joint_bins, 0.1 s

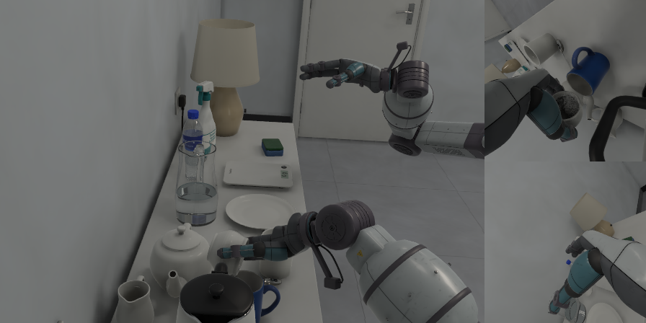R joints 87 58 -18 141 22 -94 139, 696 -304 385, 91 40 -13, 40 -92 -2, 119, tips 21 -14 152, 30 130 154, 6 130 155. L joints 96 53 -47 108 63 -52 -96, 898 225 157, 98 3 -20, 9 84 54, 80, tips 22 -7 153, 30 -108 155, 6 -107 154. Torso joints 258. Camera 871 1136 765, 1 -91 -41, -100 -4 5

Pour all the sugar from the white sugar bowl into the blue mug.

128 128 128 128 128 128 128 255 128 128 128 128 128 128 128 128 128 123 130 130 131 123 136 129 139 128 128 128 128 128 128 128 128 128 128
